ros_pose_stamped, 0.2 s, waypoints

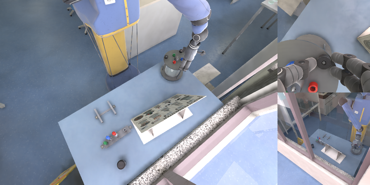R 673 202 191, -1 0 -100, 61 -79 -1, 26, tips 0 -26 176, 15 23 178, -15 23 178. Base. Camera 962 -373 922, -35 24 -90, 55 83 0
pose: {position: {x: 0.6729, y: 0.2021, z: 0.1912}, orientation: {x: -0.946, y: -0.324, z: 0.005, w: 0.002}}
gripper: {position: 0.0264}
thumb: {thumb_x: 0.0000, thumb_y: -0.0255, thumb_z: 0.1761}
index: {index_x: 0.0152, index_y: 0.0234, index_z: 0.1783}
middle: {middle_x: -0.0152, middle_y: 0.0234, middle_z: 0.1779}
base: {forward: 0.0000, left: 0.0000, turn_left: 0.000}

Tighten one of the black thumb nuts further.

pose: {position: {x: 0.6728, y: 0.2021, z: 0.1913}, orientation: {x: -0.946, y: -0.324, z: 0.005, w: 0.002}}
gripper: {position: 0.0183}
thumb: {thumb_x: 0.0000, thumb_y: -0.0216, thumb_z: 0.1761}
index: {index_x: 0.0152, index_y: 0.0180, index_z: 0.1783}
middle: {middle_x: -0.0152, middle_y: 0.0185, middle_z: 0.1779}
